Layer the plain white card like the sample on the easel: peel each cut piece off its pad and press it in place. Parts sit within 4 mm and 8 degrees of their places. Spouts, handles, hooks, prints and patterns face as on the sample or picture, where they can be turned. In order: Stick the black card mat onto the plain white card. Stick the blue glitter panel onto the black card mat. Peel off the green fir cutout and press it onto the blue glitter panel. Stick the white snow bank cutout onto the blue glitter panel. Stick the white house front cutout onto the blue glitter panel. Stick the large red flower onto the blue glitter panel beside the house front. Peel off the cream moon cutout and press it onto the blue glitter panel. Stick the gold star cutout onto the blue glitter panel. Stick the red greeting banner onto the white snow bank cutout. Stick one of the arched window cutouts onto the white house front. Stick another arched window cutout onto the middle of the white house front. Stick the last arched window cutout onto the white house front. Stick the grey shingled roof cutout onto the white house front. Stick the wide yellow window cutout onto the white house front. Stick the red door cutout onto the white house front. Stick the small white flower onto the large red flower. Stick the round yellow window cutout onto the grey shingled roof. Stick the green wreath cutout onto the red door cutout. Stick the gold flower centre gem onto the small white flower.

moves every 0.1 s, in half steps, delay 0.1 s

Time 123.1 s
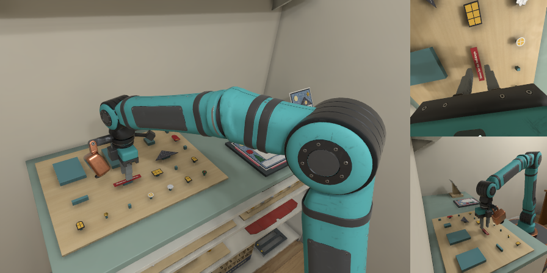C533 R454651410500600500560500420027

hold
R501512498
R500526500
R500532500
R500526503
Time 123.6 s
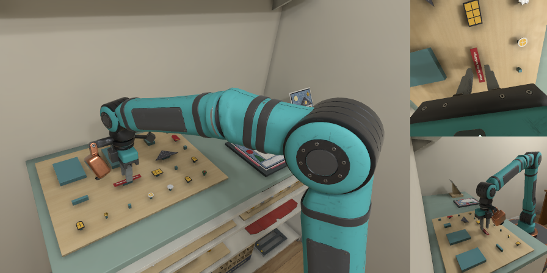C533 R453654411500600500560500420027

R502516501
hold
R501500498
hold
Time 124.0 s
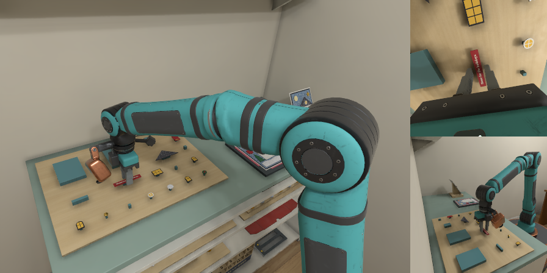C533 R453656411500600500560500420027

hold
R501498498500500500486
hold
hold
R501498498500500500497
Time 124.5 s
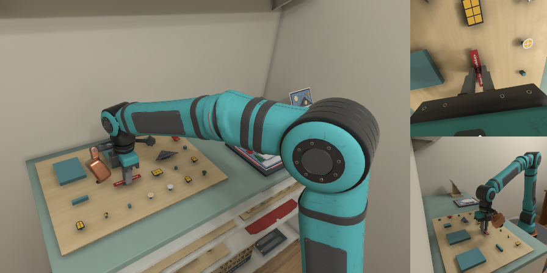C533 R454656411500600500560500420014

R501494498
R501488498
R506476502
R516462505
R539456512
R566460520
